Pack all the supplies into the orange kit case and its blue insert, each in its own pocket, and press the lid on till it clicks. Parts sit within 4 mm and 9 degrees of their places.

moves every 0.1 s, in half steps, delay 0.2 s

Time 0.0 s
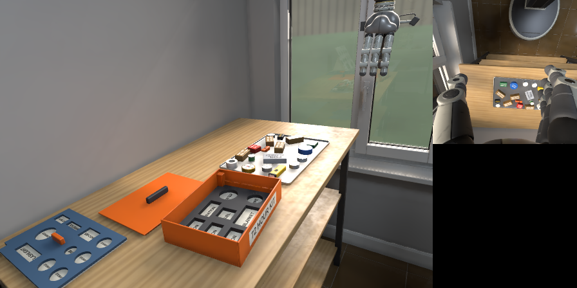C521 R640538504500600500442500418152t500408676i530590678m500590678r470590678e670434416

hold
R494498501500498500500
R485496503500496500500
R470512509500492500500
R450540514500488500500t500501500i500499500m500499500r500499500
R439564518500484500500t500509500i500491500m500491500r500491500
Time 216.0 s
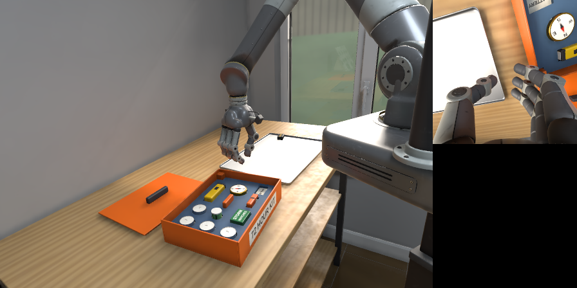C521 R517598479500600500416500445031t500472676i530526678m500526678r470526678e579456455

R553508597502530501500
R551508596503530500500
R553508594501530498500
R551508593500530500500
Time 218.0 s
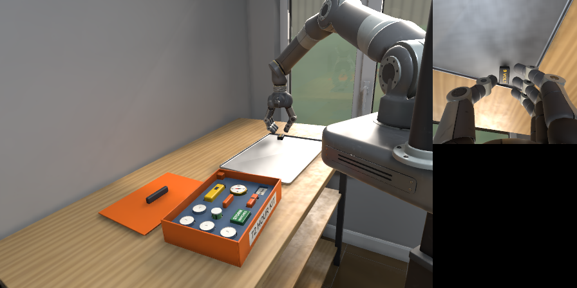C521 R568608567500600500409500541031t500472676i530526678m500526678r470526678e597494484

R500500500500500500500
hold
hold
R498508499
R498516499500498500500
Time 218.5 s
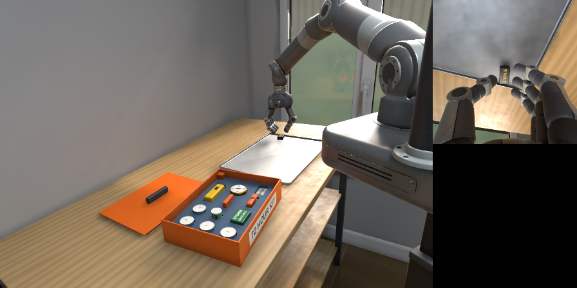C521 R568608567500600500409500541031t500472676i530526678m500526678r470526678e597494484

R500524500
R500524500
R500522500
R500514500
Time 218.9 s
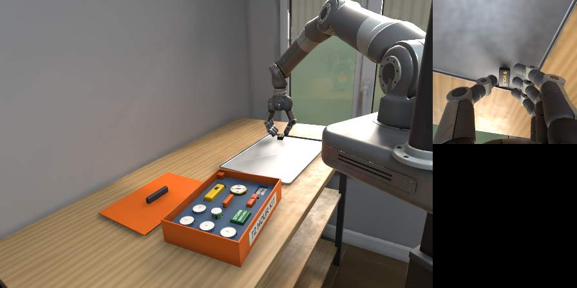C521 R568613567500600500408500540031t500472676i530526678m500526678r470526678e596497485

R500508500
hold
hold
hold
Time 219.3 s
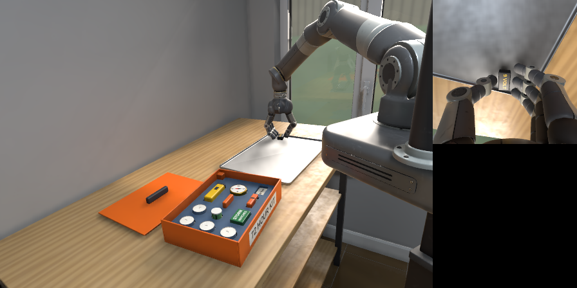C521 R568615567500600500408500540031t500472676i530526678m500526678r470526678e596498486

R500502500t500506500i500495500m500495500r500495500
hold
Rt500501500i500499500m500499500r500499500
Rt500504498i500498499m500498499r500498499
Rt500508498i500497499m500496499r500497499
R500498497t500509497i500496499m500495499r500496499
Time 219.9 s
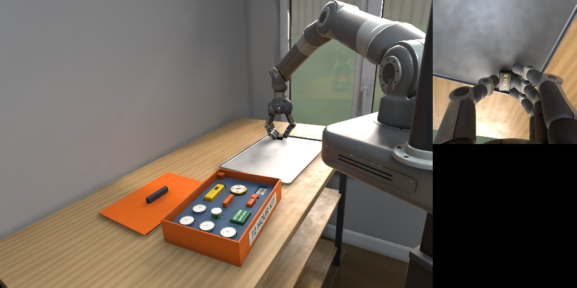C521 R568615567500600500408500540025t500475676i530523678m500523678r470523678e596498486

R498488490r500496499
R494474482i500497499m500493498r500495499
R487466456t500505499i500499500r500496499
R480468430498502499500t500504499
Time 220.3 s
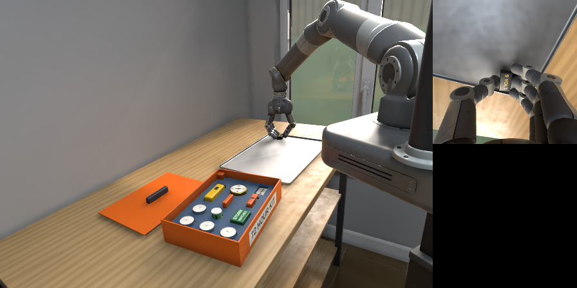C521 R567614566500600500408500540022t500479675i530519677m500524678r470522678e596494485

R474472412m500494498r500497499
R470478404498502499500t500504499m500495499
R471484399498502499500t500503499i500501500m500496499r500498499
R471486399498502499500
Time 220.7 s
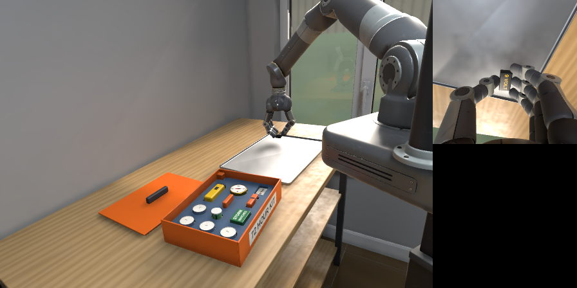C521 R562607550500600500409500541022t500478675i530519677m500523678r470521678e596477477

R468486400498502499500t500502499r500498500e490448461
R468488400498502499500
R471488399497502497500
R470488401t500503499
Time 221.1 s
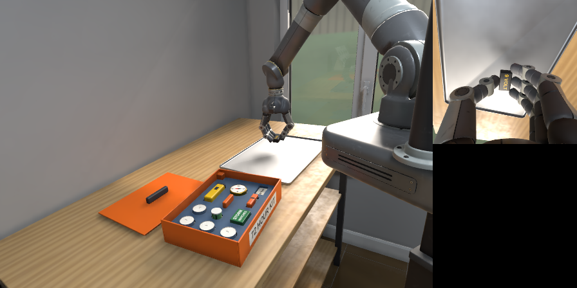C521 R555604527501600500409501542023t500477676i530519677m500523678r470521678e593464467

R468488400497502500500
R471488399
R471488399498502499500
R468488400
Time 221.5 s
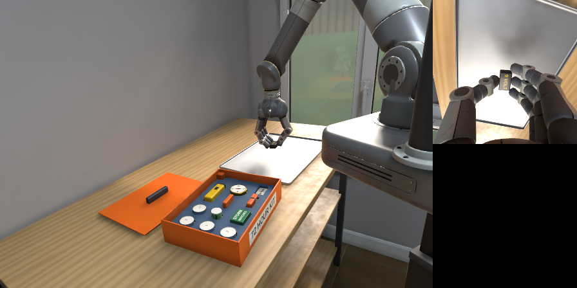C521 R548602505502600500410502544023t500477676i530519677m500523678r470521678e588455457

R467488401497502497500
R470488401
R470488401498502499500
R471488399
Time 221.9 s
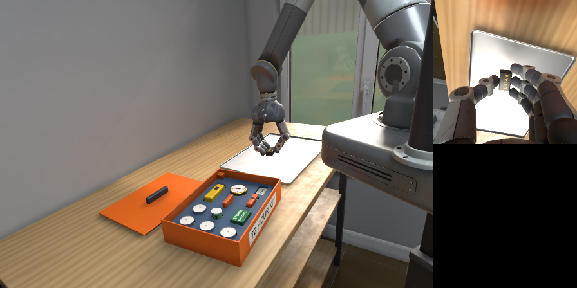C521 R540599482503600499411503545023t500477676i530519677m500523678r470521678e582448446

R471488399498502499500
R470488401
R470490401498502499500
R471492402
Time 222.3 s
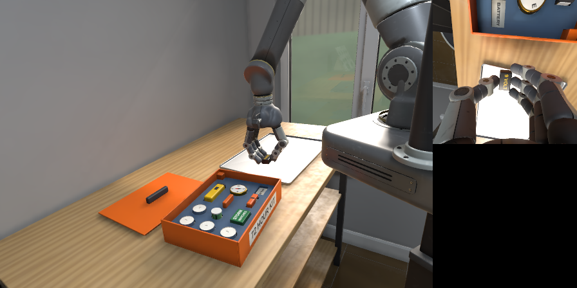C521 R534596460504600499411504546023t500477676i530519677m500523678r470521678e576443435

R474496415497502500500
R478498428
R485504449
R489508466498500499500
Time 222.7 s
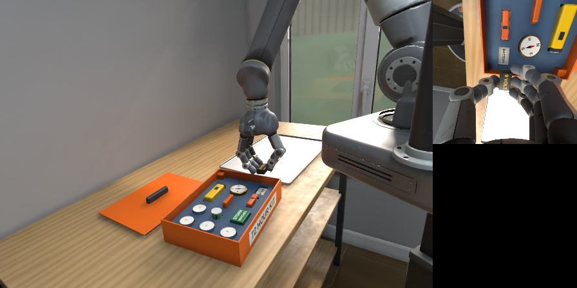C521 R527595440504600498412504548023t500477676i530519677m500523678r470521678e572441427

R495508483
hold
hold
hold
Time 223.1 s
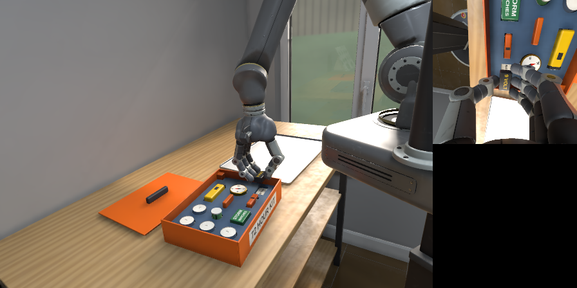C521 R525596433505600498412505548023t500477676i530519677m500523678r470521678e569441426

hold
hold
R500500500
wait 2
R500512500500496503500
R500526500502492504500
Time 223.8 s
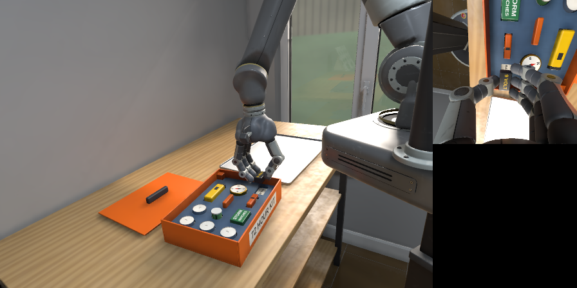C521 R525596433505600498412505548023t500477676i530519677m500523678r470521678e569441426

R501534498
R501534498
R500526500
R502518501
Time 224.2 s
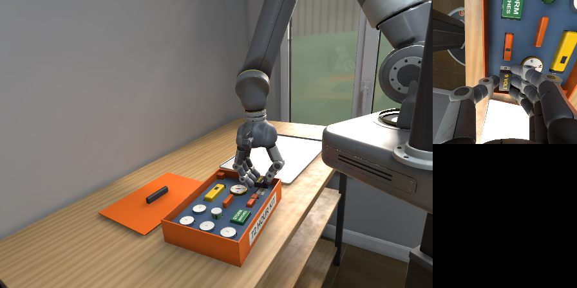C521 R525602433503600498411504544023t500477676i530519677m500523678r470521678e564445429

hold
R500502500
hold
hold
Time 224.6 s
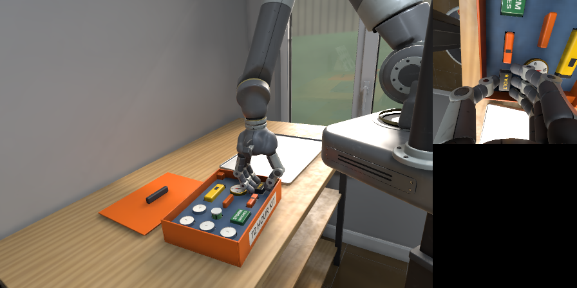C521 R525606433503600498411503545023t500477676i530519677m500523678r470521678e562446430

Rt500502500r500498499
Rt500501500m500499500r500499500
Rt500499500i500501500m500501500r500501500
Rt500498500i500503500m500503500r500503500
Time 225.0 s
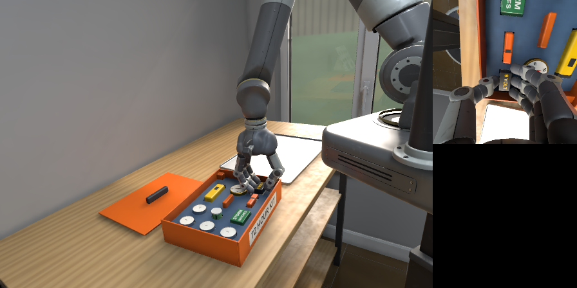C521 R525606433503600499411503545023t500476676i530519677m500523678r470521678e562446429

Rt500497500i500504500m500504500r500504500
Rt500496500i500504500r500505500
Ri500504501m500501500r500503500
hold
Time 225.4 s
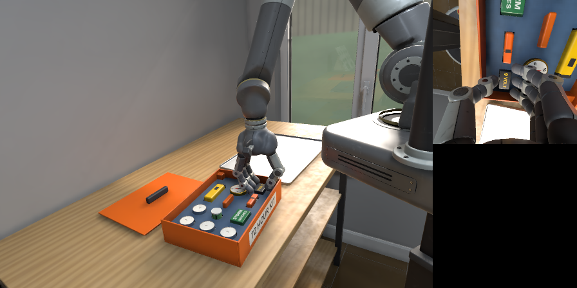C521 R525606433503600499411503545030t500474676i530523677m500527679r470525678e562446429

R500498500
R497488500i500501500
R489476501i500501500
R464466507500502500500
R436464513500504500500t500503500i500497500m500496500r500496500
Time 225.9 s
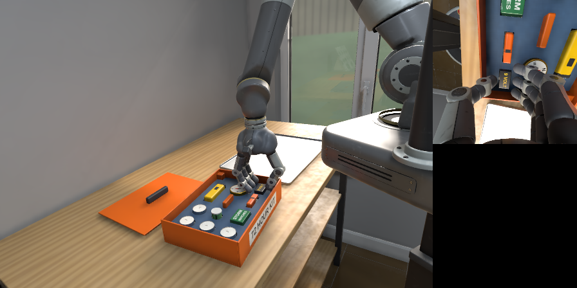C521 R524604434503600499411503545032t500472676i530526678m500527679r470526678e564445429

R415474516500504500500t500504499i500498500m500497499r500498500
R405484516500504500500t500503500i500497500m500497500r500497500
R399492516500506503500t500504498m500497499r500498499e460530521
R398498518500506503500t500500501i500500501m500499500r500499500
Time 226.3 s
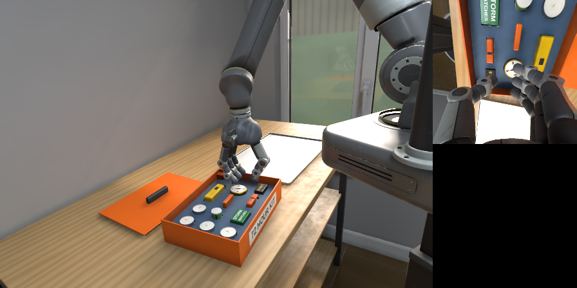C521 R509597437503600499412503547026t500474676i530524678m500524678r470524678e560447430

R399502516500504503500t500500501i500499500
R399504516502504501500t500499501
R399502516502506501500
R401502518500506503500
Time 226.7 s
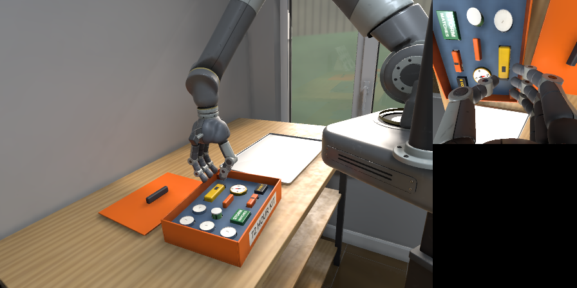C521 R487597441502600499414503550024t500475676i530523678m500523678r470523678e549456434

R401504518502506504500
R401508518
R402514516502504504500
R407520517502506504500
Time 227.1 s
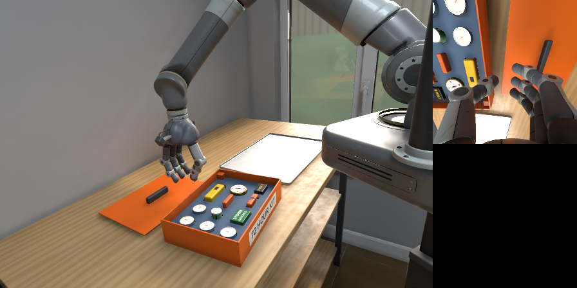C521 R464598445502600499416502554024t500475676i530523678m500523678r470523678e537468435

R423528515
R441534509502502501500
R465534505
R485528503
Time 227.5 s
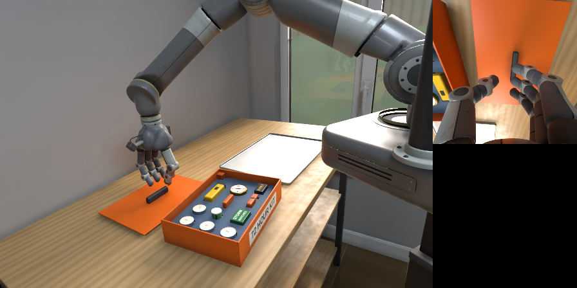C521 R445603448501600499418501557024t500475676i530523678m500523678r470523678e526483435

R496516502
hold
hold
hold
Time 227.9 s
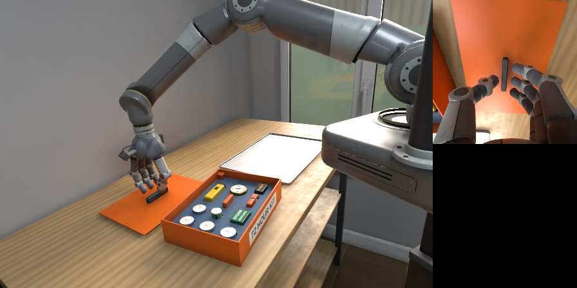C521 R442608449501600500418501557024t500475676i530523678m500523678r470523678e524487435

hold
R502510501
R502518501
R502524501500502500500
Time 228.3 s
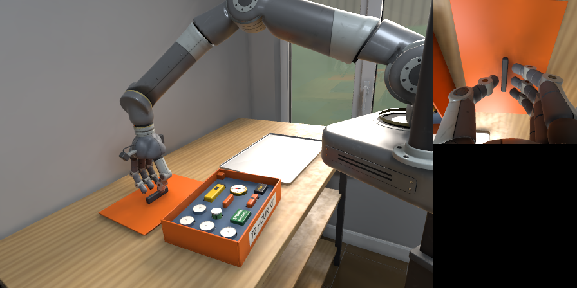C521 R442609449500600500418500557024t500475676i530523678m500523678r470523678e524487435

R501522498
R501518498
R500514500
hold
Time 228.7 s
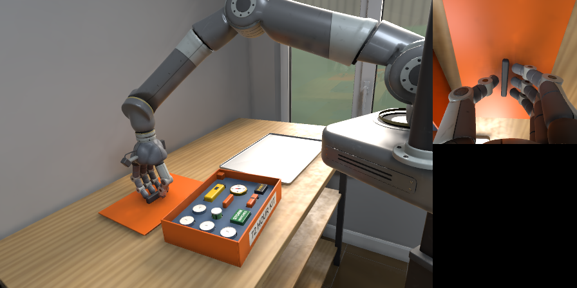C521 R442614449500600500418500558024t500475676i530523678m500523678r470523678e523489435

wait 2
Rt500506500i500495500m500495500r500495500
hold
Ri500495500m500495500r500495500
Rt500506500i500495500m500495500r500495500
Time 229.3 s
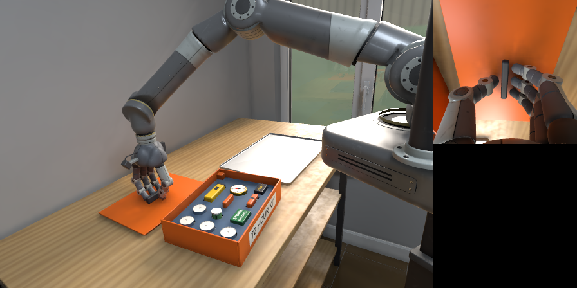C521 R442615449500600500418500558020t500477676i530520678m500521678r470521678e522490435

Rt500506500i500495500m500495500r500495500
Rt500506500i500495500m500495500r500495500
Rt500505498i500498499m500498499r500498499
Rt500512494i500494497m500494497r500494497
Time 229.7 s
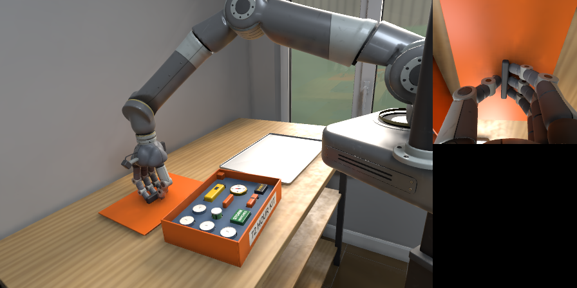C521 R442614449500600500418500558011t500482677i530516679m500516679r470516679e522490435

Rt500520490i500490495m500490495r500490495
Rt500521490i500489496m500489496r500489496
Ri500489496m500489496r500489496
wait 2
R500486500
R500466500
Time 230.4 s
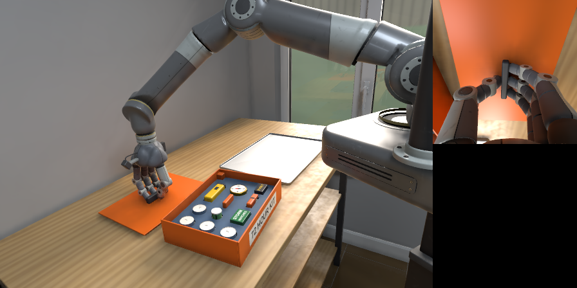C521 R442615449500600500418500558008t500483676i530515678m500515678r470515678e522490435

R500438500
R505416497
R527414486500498500500
R551426472500496500500e549422496
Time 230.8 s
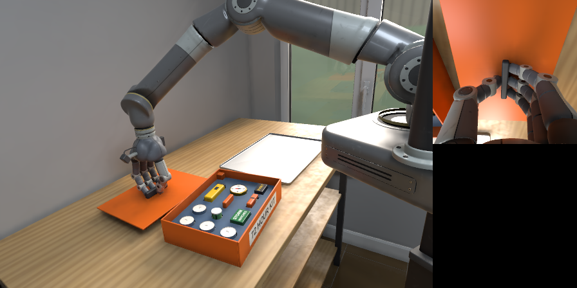C521 R442605449500600500419500558008t500483676i530515678m500515678r470515678e526482434

R573452461500496500500e555424496
R588478455498496499500e554430487
R594490450498494499500e551436482
R594490447498494499500e552440480
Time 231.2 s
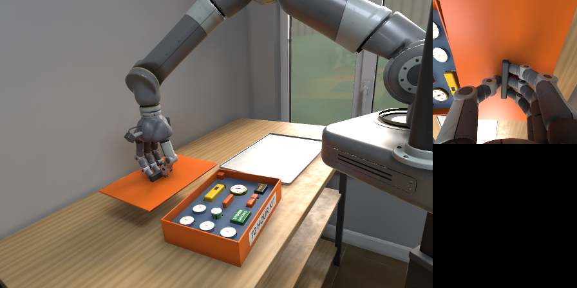C521 R454592442499600500417499556008t500483676i530515678m500515678r470515678e537465432

R594490447500494497500e550444476
R594490450500496497500
R593494449498496499500
R591498450498494499500
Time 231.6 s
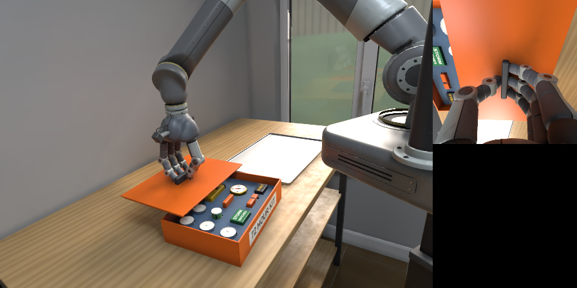C521 R475590430499600500414499552008t500483676i530515678m500515678r470515678e549452426

R581504457
R565510465500496497500
R543516476
R524518486
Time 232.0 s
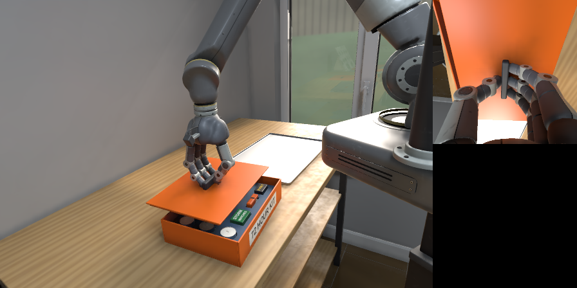C521 R494591420499600500413499549008t500483676i530515678m500515678r470515678e557445420

R511512496
hold
R503500500
hold
